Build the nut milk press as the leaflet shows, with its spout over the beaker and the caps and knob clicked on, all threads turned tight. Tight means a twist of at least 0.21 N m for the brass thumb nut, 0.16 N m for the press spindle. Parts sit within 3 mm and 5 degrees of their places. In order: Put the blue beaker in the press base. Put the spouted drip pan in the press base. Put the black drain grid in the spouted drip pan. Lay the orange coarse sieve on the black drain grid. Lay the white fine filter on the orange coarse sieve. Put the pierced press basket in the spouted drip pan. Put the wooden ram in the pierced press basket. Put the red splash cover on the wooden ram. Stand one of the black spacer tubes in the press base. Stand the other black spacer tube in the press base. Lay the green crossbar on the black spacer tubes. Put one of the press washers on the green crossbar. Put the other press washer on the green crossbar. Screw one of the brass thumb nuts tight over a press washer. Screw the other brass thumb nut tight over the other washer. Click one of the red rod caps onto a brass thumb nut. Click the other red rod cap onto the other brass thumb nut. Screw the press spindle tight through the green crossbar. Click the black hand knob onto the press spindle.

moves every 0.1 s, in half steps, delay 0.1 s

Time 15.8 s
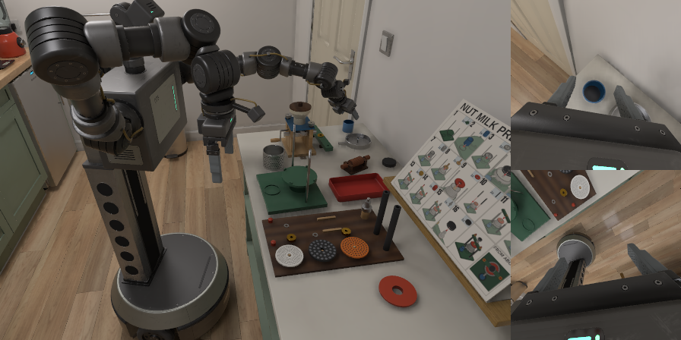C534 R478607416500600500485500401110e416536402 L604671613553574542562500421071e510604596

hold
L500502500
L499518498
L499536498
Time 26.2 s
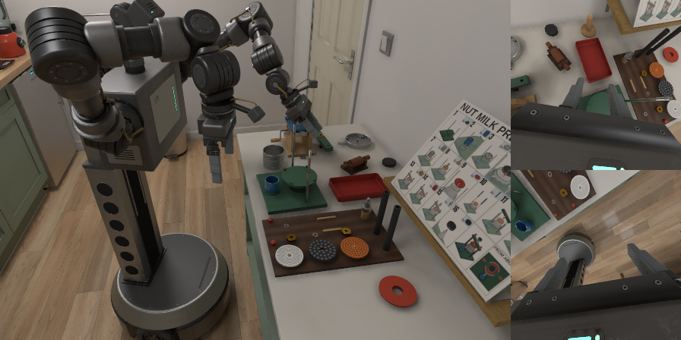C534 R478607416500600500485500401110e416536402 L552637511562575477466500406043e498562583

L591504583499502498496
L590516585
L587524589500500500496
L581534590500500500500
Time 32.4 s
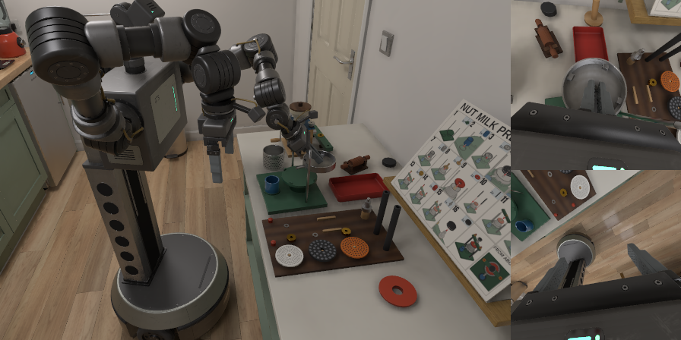C534 R478607416500600500485500401110e416536402 L549658496567573491486500401007e502583558

L435530514501494502500
L464518508
hold
hold
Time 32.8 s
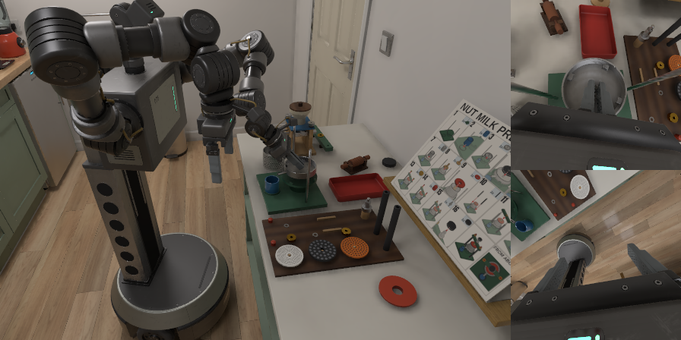C534 R478607416500600500485500401110e416536402 L535664498567574493490500401007e498580552

hold
hold
L498502501
L500506500
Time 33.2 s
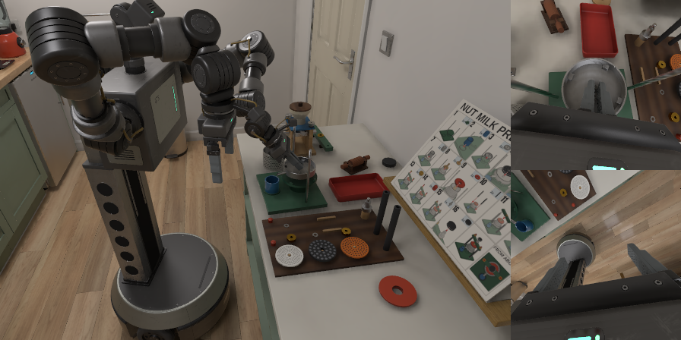C534 R478607416500600500485500401110e416536402 L535664498567574493490500401007e498580552

L500510500
L499512498
L497512499498500501500
L497512499
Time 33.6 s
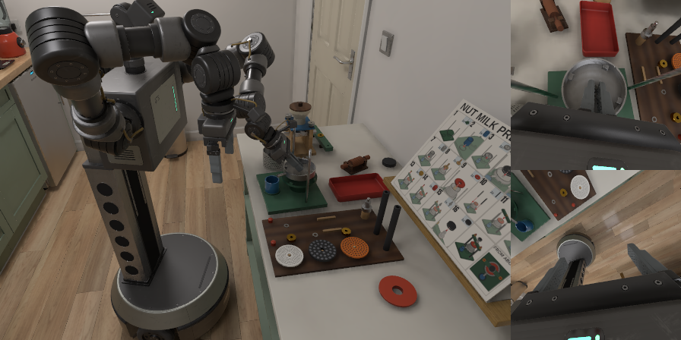C534 R478607416500600500485500401110e416536402 L535666498567574493490500401007e499581552

L500512500
L500512500
L498512501
L498508501
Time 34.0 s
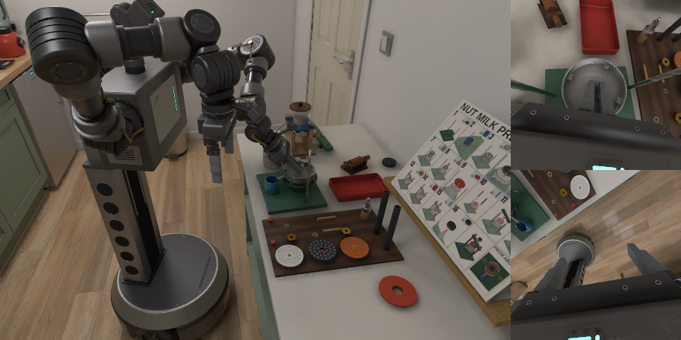C534 R478607416500600500485500401110e416536402 L535669498567574493490499401007e499584552

hold
hold
L498498501500500500500
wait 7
L498500501500500500515
hold
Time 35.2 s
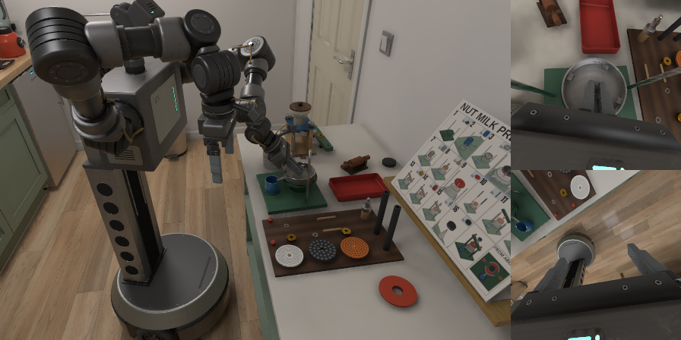C534 R478607416500600500485500401110e416536402 L535670498567574493490500401007e499584551

hold
L500498500
hold
hold
hold
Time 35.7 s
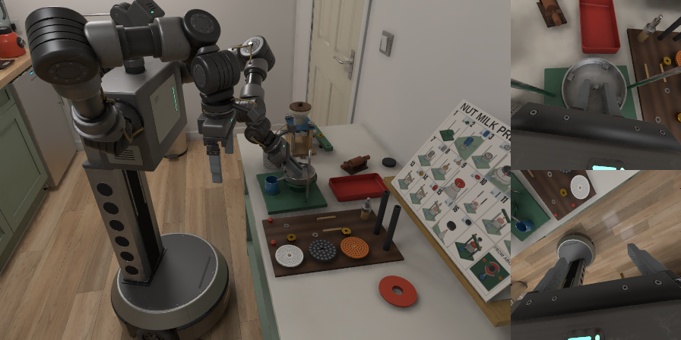C534 R478607416500600500485500401110e416536402 L535670498567574493490500401022e499584551

R498496501 L500498500
R498486501e500486500 L500486500e500488500
R500468500e500470500 L500470500e500470500
R501452502e501454502 L501452502e501454502
R499446503e500450504 L499446503e499448503
